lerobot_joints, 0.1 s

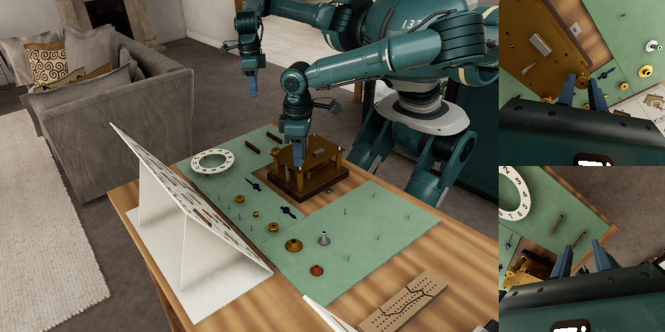R joints 117 65 -110 118 -78 90 -90, 389 -286 170, -1 0 -100, -64 -77 1, 34. L joints 110 15 -117 86 -68 71 13, 488 47 117, 1 0 -100, 77 64 0, 24. Torso joints 349. Base. Camera 976 634 621, -42 -72 -56, -82 56 -10
{"right_j1.pos": 117.2, "right_j2.pos": 65.4, "right_j3.pos": -109.9, "right_j4.pos": 117.6, "right_j5.pos": -77.8, "right_j6.pos": 89.9, "right_j7.pos": -90.0, "right_grip.pos": 31, "left_j1.pos": 110.2, "left_j2.pos": 15.4, "left_j3.pos": -116.6, "left_j4.pos": 86.2, "left_j5.pos": -68.3, "left_j6.pos": 71.4, "left_j7.pos": 12.7, "left_grip.pos": 22, "t1.pos": 348.8, "forward.pos": 0.0, "left.pos": 0.0, "turn_left.pos": 0.0}

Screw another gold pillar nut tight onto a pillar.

{"right_j1.pos": 117.2, "right_j2.pos": 65.4, "right_j3.pos": -109.9, "right_j4.pos": 117.6, "right_j5.pos": -77.8, "right_j6.pos": 89.9, "right_j7.pos": -90.0, "right_grip.pos": 31, "left_j1.pos": 110.2, "left_j2.pos": 15.5, "left_j3.pos": -116.6, "left_j4.pos": 86.3, "left_j5.pos": -68.4, "left_j6.pos": 71.3, "left_j7.pos": 12.5, "left_grip.pos": 0, "t1.pos": 348.8, "forward.pos": -0.2, "left.pos": 0.2, "turn_left.pos": 0.0}
